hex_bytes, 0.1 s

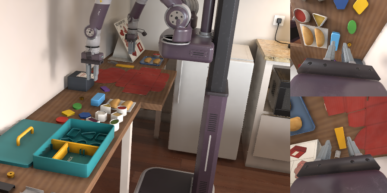R -56 556 2239, 0 100 1, -25 1 -97, 51. L -220 522 1537, 0 100 0, -98 0 22, 24. Base. Camera 669, 2 37 93, 100 -6 0

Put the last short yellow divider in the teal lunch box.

7F480E8618027FF7C7753800800800800800800BED800800800
